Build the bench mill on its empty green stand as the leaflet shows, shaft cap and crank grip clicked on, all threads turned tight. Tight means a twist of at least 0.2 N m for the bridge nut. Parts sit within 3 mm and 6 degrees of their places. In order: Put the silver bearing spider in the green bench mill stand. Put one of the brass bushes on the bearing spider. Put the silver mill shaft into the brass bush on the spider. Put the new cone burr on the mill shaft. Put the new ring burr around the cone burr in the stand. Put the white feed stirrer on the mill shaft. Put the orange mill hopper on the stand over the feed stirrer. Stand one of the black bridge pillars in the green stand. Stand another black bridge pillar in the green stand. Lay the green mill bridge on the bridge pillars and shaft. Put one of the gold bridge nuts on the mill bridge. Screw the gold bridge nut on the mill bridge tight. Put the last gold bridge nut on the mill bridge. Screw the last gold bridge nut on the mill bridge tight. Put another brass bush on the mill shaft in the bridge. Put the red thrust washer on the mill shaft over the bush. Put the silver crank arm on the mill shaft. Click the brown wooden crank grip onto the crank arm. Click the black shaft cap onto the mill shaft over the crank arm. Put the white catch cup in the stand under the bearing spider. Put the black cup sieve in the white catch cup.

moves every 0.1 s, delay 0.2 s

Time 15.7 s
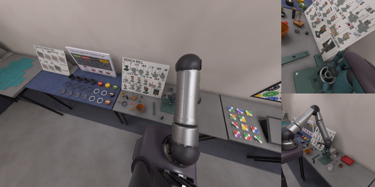C559 R572696345486599494449498586024t516520606i516574608m506545565r490541558l478541552e553571326

hold
hold
R501501499
R501503499
R501505499501500501500
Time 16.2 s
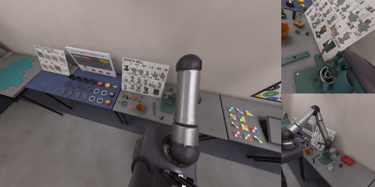C559 R572696345484599493449498586024t516520606i516574608m506545565r490541558l478541552e554571326

R500505499
R500504499
hold
Rt501503500r499501499
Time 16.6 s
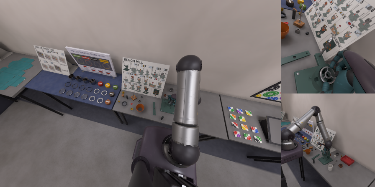C559 R572698345484598494449497586024t516520606i516574608m506545565r490541558l478541552e555573327

hold
hold
Rt500501500i500498500
Rt499500500i500501500r501500500
